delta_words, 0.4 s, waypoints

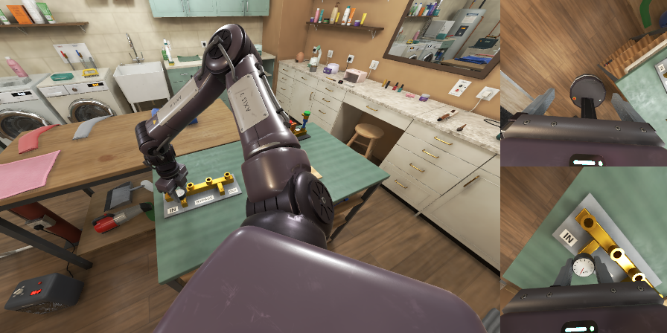R -271 531 394, 0 100 0, 28 0 96, 39. L -423 281 -39, 0 100 0, 34 0 94, 110. Base. Head -70 44. Camera 615, 0 69 72, 100 0 0

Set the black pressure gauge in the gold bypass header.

R down 8 tipaway 0 close 39 L right 0 tipaway 0 B500500500
